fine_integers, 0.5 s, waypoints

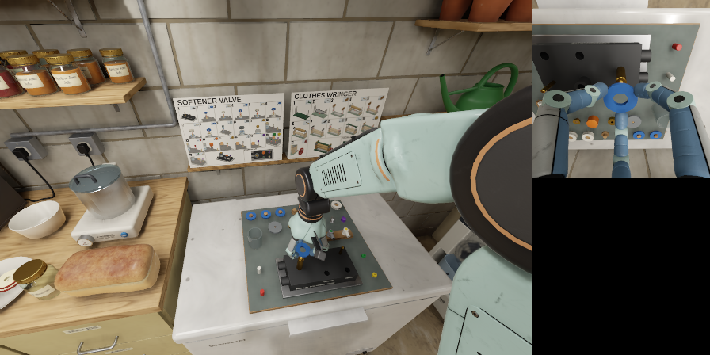R 376 43 166, 1 1 -100, 50 87 1, 38, tips 0 -27 146, 22 13 147, -24 14 146. Base. Camera 55 197 704, 77 -12 -63, -15 -99 0
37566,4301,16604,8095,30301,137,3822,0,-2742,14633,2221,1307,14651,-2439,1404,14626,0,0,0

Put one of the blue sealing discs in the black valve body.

37217,4348,13450,8111,30381,126,2347,0,-2335,14495,1709,972,14442,-1987,1180,14468,-5,0,0
